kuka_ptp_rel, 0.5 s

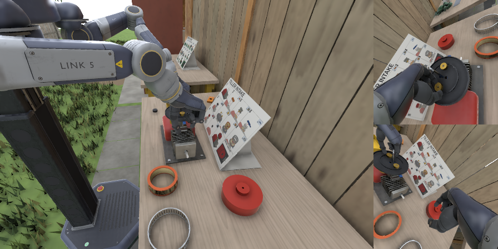R joints 81 101 -94 108 98 -46 2, 465 -291 324, 0 1 -100, 91 42 0, 22, tips 15 21 124, 15 72 126, 6 44 74, -10 40 66, -21 39 59. L joints 31 100 -118 95 84 -26 21, 505 46 220, 0 1 -100, -65 76 0, 10, tips 16 -30 124, 15 -66 125, 7 -43 74, -10 -40 66, -21 -39 59. Torso joints 632. Base. Camera 380 -688 606, 18 81 -56, 98 -21 1

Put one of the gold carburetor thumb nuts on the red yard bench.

R: PTP_REL {A1 0.00, A2 0.06, A3 0.13, A4 -0.08, A5 0.18, A6 -0.12, A7 -0.10}
R: GRIP(21.6)
L: PTP_REL {A1 -5.14, A2 -2.27, A3 2.91, A4 6.09, A5 -31.78, A6 -23.50, A7 57.83}
L: GRIP(0.0)
L: SET_thumb({thumb_x 1.5, thumb_y -13.8, thumb_z -4.2})
L: SET_index({index_x 1.6, index_y 12.2, index_z -4.0})
L: SET_middle({middle_x 0.1, middle_y 0.0, middle_z -4.4})
L: SET_ring({ring_x 0.1, ring_y 0.1, ring_z -4.3})
L: SET_little({little_x 0.4, little_y -0.5, little_z -4.4})
SET_torso({t1 -1.0})
